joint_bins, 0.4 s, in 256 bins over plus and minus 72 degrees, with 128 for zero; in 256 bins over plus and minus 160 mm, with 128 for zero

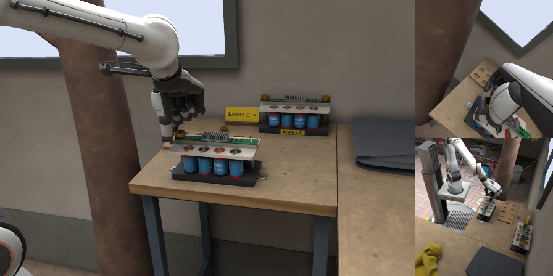R joints 42 -11 122 23 50 -73, 478 -231 92, 4 1 -100, 100 -7 4, 12, tips 26 44 154, 24 92 157, 8 61 105, -14 58 94, -30 56 85. Torso joints 363. Base. Camera -345 -410 438, 91 11 -39, 9 -99 -7

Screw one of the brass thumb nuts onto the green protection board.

136 129 127 130 133 118 25 127 125 129 128 128 128 128 128 128 128 128 128 128 128 128 128 128 128 128
